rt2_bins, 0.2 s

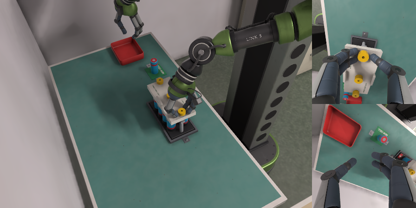R 363 -285 904, 0 0 -100, -58 82 0, 35, tips 0 -26 145, 12 26 146, -12 26 146. L 348 118 834, 0 0 -100, 100 8 0, 28, tips 0 23 145, 12 -22 147, -12 -22 146. Base. Camera 635 618 1557, -24 -60 -76, -90 43 -6

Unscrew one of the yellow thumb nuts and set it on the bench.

0 128 128 128 128 128 128 183 128 128 128 128 128 128 128 128 128 128 128 128 128 127 127 199 128 128 128 128 128 128 128 128 128 128 128 128
